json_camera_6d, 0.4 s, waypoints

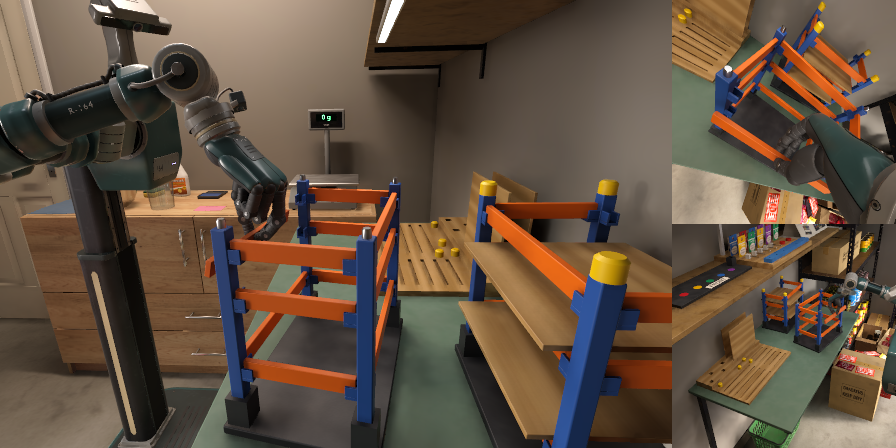R -118 10 543, -15 92 36, 96 22 -19, 3, tips 15 37 123, 23 55 125, 6 55 125, -11 43 56, -22 41 51. Base. Camera 400, -2 -95 -31
{"arm": {"position": [-0.118, 0.010, 0.543], "rotation": [0.253, -0.312, 0.916, 0.956, 0.223, -0.188], "gripper": 0.003, "thumb": [0.015, 0.037, 0.123], "index": [0.023, 0.055, 0.125], "middle": [0.006, 0.055, 0.125], "ring": [-0.011, 0.043, 0.056], "little": [-0.022, 0.041, 0.051]}, "base": [0.000, 0.000, 0.000]}

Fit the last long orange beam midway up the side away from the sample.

{"arm": {"position": [-0.108, 0.012, 0.538], "rotation": [0.254, -0.308, 0.917, 0.957, 0.218, -0.191], "gripper": 0.000, "thumb": [0.016, 0.054, 0.117], "index": [0.022, 0.047, 0.122], "middle": [0.005, 0.047, 0.121], "ring": [-0.011, 0.043, 0.055], "little": [-0.021, 0.041, 0.052]}, "base": [0.000, -0.001, 0.000]}
